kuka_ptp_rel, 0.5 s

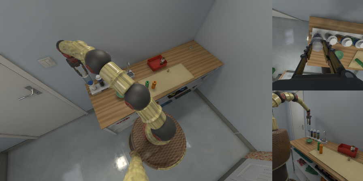R joints -23 50 12 50 0 68 -168, 764 306 327, 0 0 -100, 18 -98 0, 40. Torso joints 402. Base. Camera 38 165 1054, 41 -23 -88, -48 -88 1

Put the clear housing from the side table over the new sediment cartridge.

PTP_REL {A1 0.00, A2 3.83, A3 2.60, A4 -0.03, A5 -0.01, A6 -6.45, A7 0.01}
GRIP(1.1)
